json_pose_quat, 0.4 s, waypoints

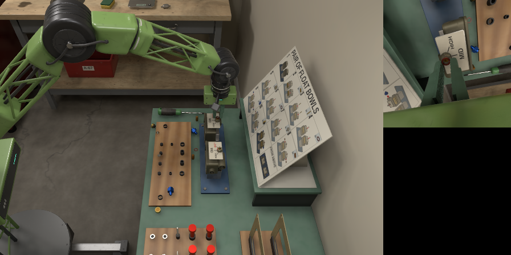R 1001 48 1023, 0 0 -100, -98 20 0, 14. Base. Camera 740 -722 1866, 14 65 -75, 98 -20 1
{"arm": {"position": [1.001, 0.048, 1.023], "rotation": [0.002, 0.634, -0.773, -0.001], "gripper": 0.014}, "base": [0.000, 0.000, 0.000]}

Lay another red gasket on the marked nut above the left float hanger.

{"arm": {"position": [1.001, 0.048, 1.020], "rotation": [0.004, 0.639, -0.769, 0.001], "gripper": 0.012}}
